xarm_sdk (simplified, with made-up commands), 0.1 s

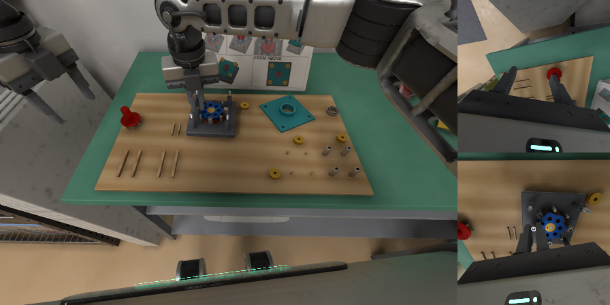R 484 32 61, 0 0 -100, 10 -99 0, 10. L 437 276 127, 0 1 -100, 85 -53 0, 67. Base. Head -6 56. Camera 110 -8 391, 56 -6 -83, -11 -99 0
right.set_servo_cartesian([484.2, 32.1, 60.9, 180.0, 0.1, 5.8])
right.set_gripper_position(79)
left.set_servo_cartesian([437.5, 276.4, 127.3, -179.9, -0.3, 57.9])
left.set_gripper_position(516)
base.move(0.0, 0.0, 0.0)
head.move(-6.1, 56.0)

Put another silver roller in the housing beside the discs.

right.set_servo_cartesian([484.2, 32.2, 60.2, 180.0, 0.1, 5.8])
right.set_gripper_position(195)
left.set_servo_cartesian([437.6, 276.4, 127.1, -179.8, -0.3, 57.9])
left.set_gripper_position(514)
